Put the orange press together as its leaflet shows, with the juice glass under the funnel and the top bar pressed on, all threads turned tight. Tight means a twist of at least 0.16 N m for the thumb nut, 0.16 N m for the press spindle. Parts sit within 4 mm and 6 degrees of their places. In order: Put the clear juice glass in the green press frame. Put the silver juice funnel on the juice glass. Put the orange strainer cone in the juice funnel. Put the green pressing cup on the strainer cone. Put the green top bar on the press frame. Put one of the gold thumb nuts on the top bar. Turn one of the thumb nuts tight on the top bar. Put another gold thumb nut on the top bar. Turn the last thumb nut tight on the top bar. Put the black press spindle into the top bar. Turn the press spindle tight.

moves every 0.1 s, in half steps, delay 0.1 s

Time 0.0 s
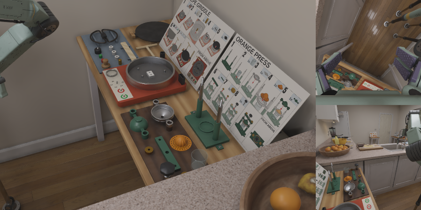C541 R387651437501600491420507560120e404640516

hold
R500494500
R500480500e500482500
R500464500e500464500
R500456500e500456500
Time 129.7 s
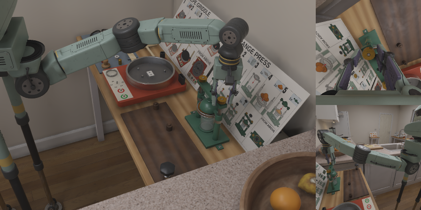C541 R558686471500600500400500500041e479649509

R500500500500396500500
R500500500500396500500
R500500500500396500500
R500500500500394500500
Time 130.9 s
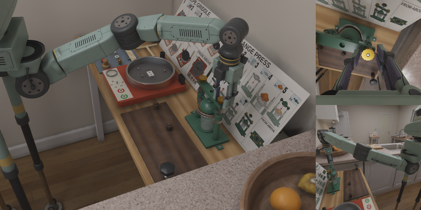C541 R558686471500600500571500429041e478646508

R500500500502396500500
R500500500500394500500
R500500500500396500500
R500500502500398500500
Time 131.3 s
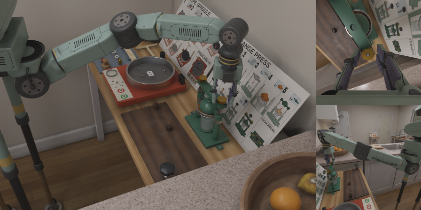C541 R558686471500600500600500500041e478644508

R500498500500406500500
R500500500500426500470
R500500498500484500500
R500500500500544500500
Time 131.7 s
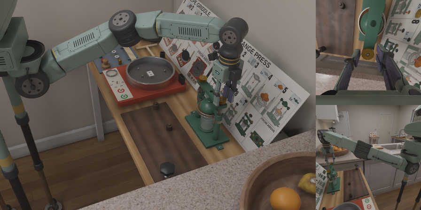C541 R558686471500600500583500556037e477642508

R500500500500580500500
R500500502500594500500
R502500502500600500500
R502500504500600500500
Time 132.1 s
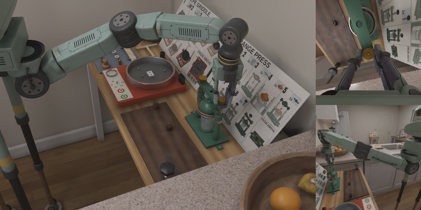C541 R557686471500600500600500501028e477643508

R502500504500602500500
R502500502500602500500
R502500502500602500500
R504500502500600500500
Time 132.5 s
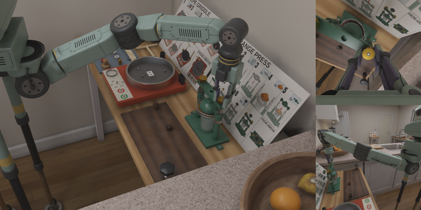C541 R557686471499600500574500432028e478645508

R504500502500600498500
R504500502498600498500
R504500502498602500500
R504500500500602498500
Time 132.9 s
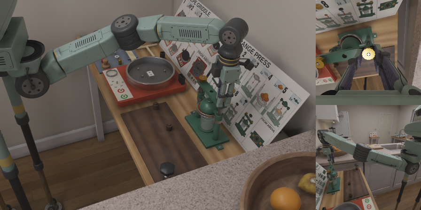C541 R557686471499600500509500400028e478646509

R504500500500602498500
R504500500498600498500
R504500500498600498500
R502500500500602498500
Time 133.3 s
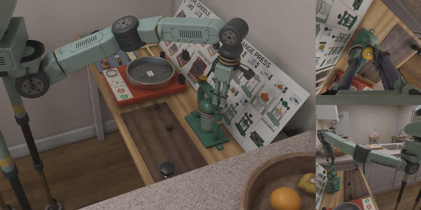C541 R557686471499600500440500420027e479648509

R502500498500602500500
R502500498498598500500
R502500498498582500500
R502500498498566500500
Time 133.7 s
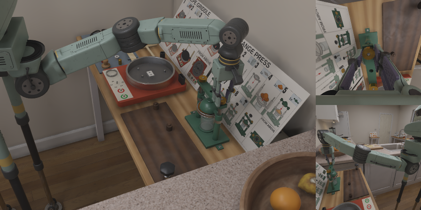C541 R558686471500600500402500481027e479649509

R500500498500556498500
R500500498500544498500
R500500500500524500500
R500500500500510500500
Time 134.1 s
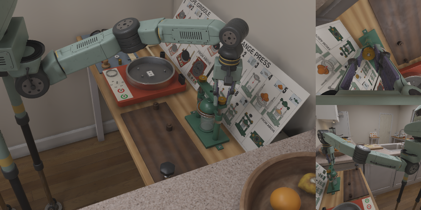C541 R558686471500600500401500516028e479649509

hold
hold
R500500502500500500515
hold
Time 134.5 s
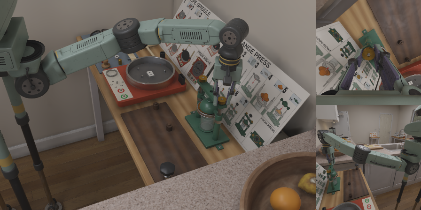C541 R558686471500600500402500518027e479649509

hold
hold
hold
hold
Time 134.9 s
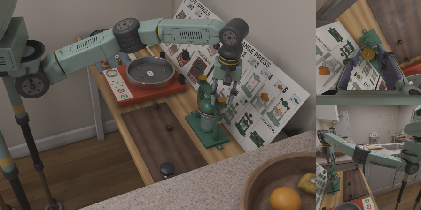C541 R558686471500600500402500518043e479649509

hold
hold
R500488498
R496478494500498500524
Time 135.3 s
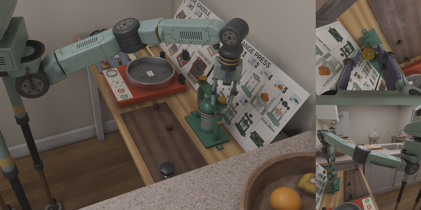C541 R558686471500600500402500518043e479649509

R483474483500492500500
R470482470500482500500
R457498454500472500500
R447516443500466500500
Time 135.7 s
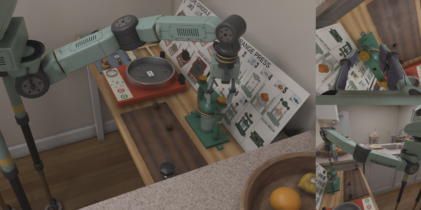C541 R553682466500600500400500509058e479647509

R440526437500464500500
R440530435498462500500
R440530435498462502500
R440530437500462502500
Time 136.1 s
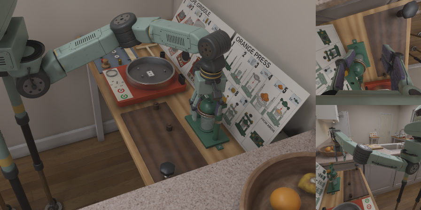C541 R541687453501600500402501481067e477647514

R440530437500462502500
R438530437498462502500
R438530435498462500500
R442530437500462500500e507506484
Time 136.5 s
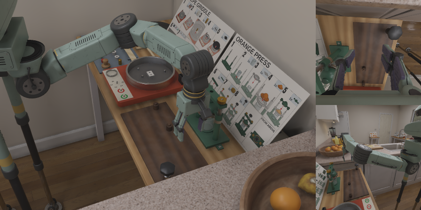C541 R527694439500600500411500454067e477647513

R442530437500462502500
R449532445500462502500
R457536454500462500500
R468538466498466500500
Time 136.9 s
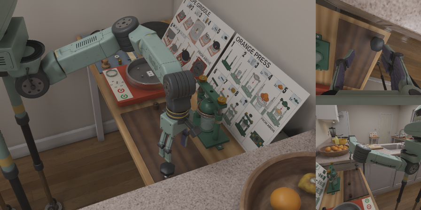C541 R516701426500600501428501431067e479648509

R479532479498474500500
R489524489498484500500
R498510496
R500504500500498502500
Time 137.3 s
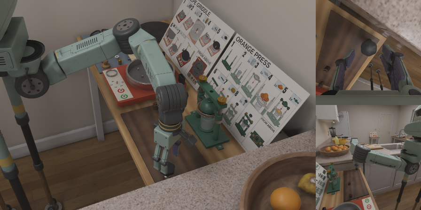C541 R512707422500600500441500420067e480649507

hold
R500500500500500500500
R500502500500500500494
R500512500
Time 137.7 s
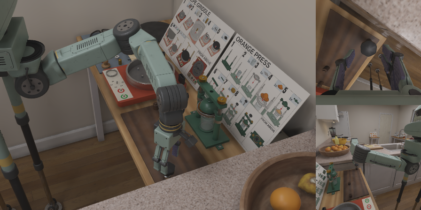C541 R512707422500600500441500419067e480649507

R500526500
R498534500
R498536500
R500530500
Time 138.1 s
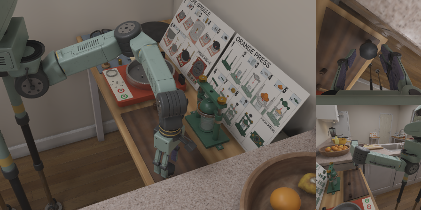C541 R512713422499600500441500419061e480651507

R500520500
R500510500
hold
hold
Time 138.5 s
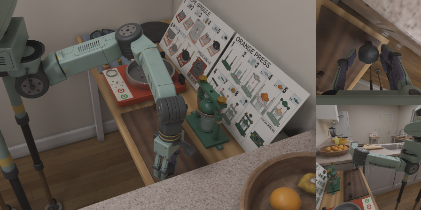C541 R512717422499600500441500419061e481653507

R500498500500500500477
hold
hold
hold
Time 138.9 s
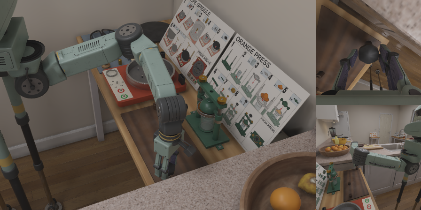C541 R512717422499600500441500419050e481653507

hold
hold
hold
hold
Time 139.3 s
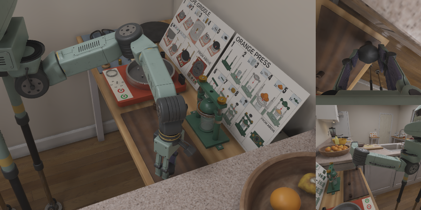C541 R512717422499600500441500419046e481653507

hold
hold
R500488500
R500472500
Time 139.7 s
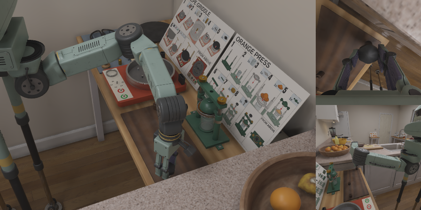C541 R512716422499600500441500419046e481653507

R500448504
R504430508500498500500
R509424522500492500500
R516430535500484500500
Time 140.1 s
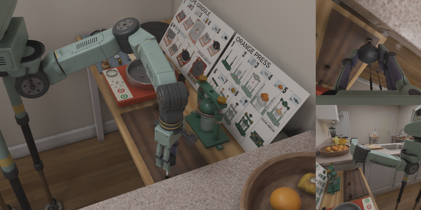C541 R512704423500600500442500419046e480648507

R525436555500476500500
R530446566500468500500
R534452576502464500500
R535454580502462500500
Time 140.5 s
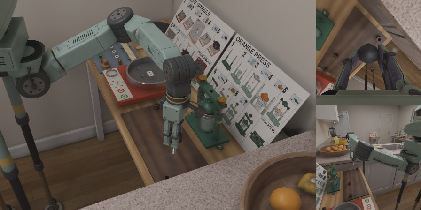C541 R518691436500600499460500409046e475642514

R535456580500464500500
R537454582500464500500
R537456580502464500500
R537456580502462500500
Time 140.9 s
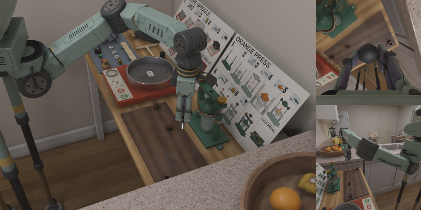C541 R525681453500600499486499401046e469637522

R537454582500462500500
R537456582500462500500
R538460574502464500500
R544466568502464500500
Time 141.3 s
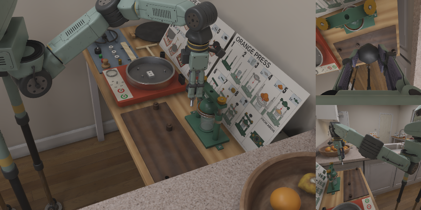C541 R533672471500600499514499401046e465633526

R553474559502464500500
R561486551502466498500
R560498539502470498500
R552510525500476498500
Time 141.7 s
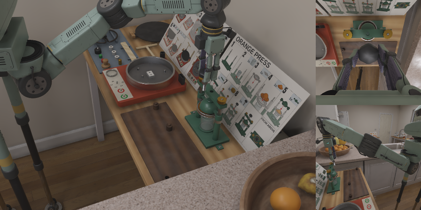C541 R545667484499600500540500408046e467633522

R535516514502486498500
R516516505502494500500
hold
hold
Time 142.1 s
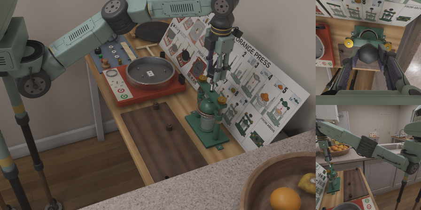C541 R551670486499600500548500412046e471636517

R500500500
hold
hold
R500504500
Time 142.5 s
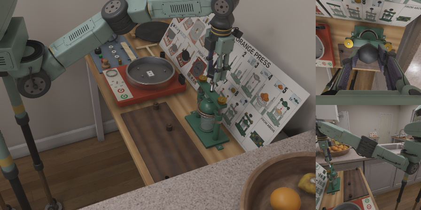C541 R551670486500600500548500412046e471636517

R500506500
R502508500
R500510500
R500510498
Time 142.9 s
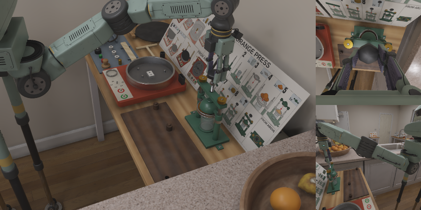C541 R551671486499600500548500412046e471636517

R500512500
R500510500
R500510500
R500510500
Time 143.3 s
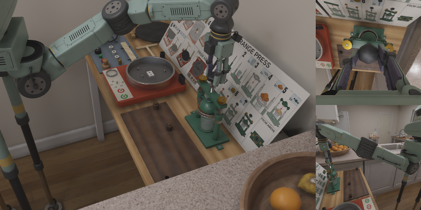C541 R551674486500600500548500412046e471637518

R500510500
R500508500
R500508500
R502508500
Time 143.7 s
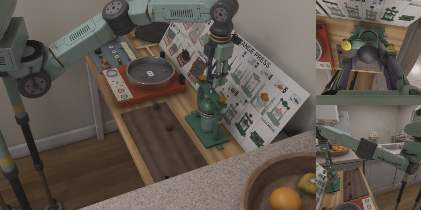C541 R551676486499600500548500412046e471638519

R502512500
R502500500
hold
hold
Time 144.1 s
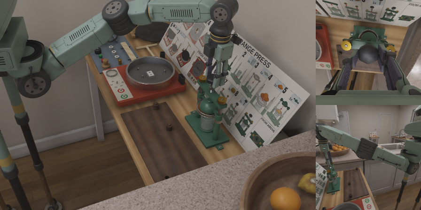C541 R551676486499600500548501412046e471638519

hold
hold
hold
R502500500498534498500
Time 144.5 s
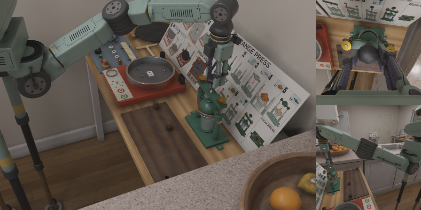C541 R551676486499600500548501412046e471638519

R502502500498570498500
R502502500498594498500
R502502500498606498500
R502502500498610500500
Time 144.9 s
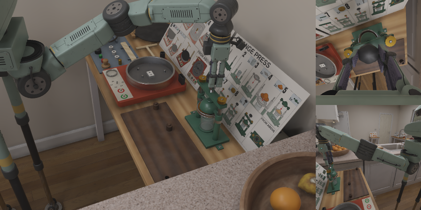C541 R551676486500600500498500400046e471639520

R502502500498612500500
R500502500498610500500
R500502500498610500500
R500502500498610500500
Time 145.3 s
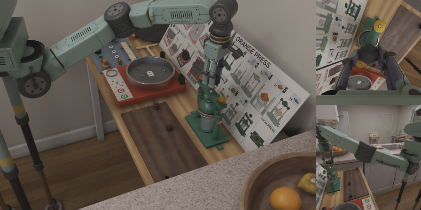C541 R551676486500600501425501434046e472641520

R500502500498610500500
R502502500498608502500
R502502500498608502500
R500502500500610500500
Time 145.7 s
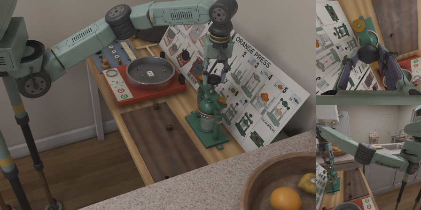C541 R551676486500600500400500510046e473643521

R500502500500608500500
R502502500500608502500
R502502500500610500500
R502502502500610500500
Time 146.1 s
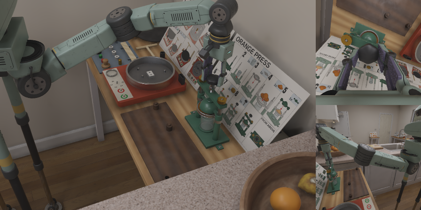C541 R551676486500600500439500579046e473645521

R502502502500608500500
R502502500500598500500
R502502500500582500500
R502502500500548500500
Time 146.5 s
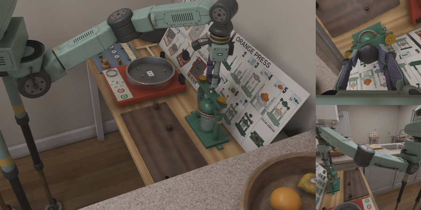C541 R551676486500600500510500600046e474646521

R502502500500518500500
hold
hold
R500500500500500500500
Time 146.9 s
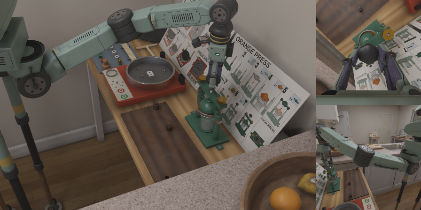C541 R551676486499600500525500597046e474647521

hold
hold
hold
R502502500500464500513
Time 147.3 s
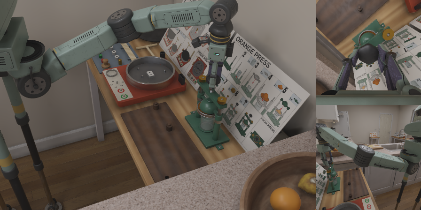C541 R551676486500600500525500597046e474647521

R502502500500430500500
R502502500500410500500
R500500502500398500500
R500500502502396500500
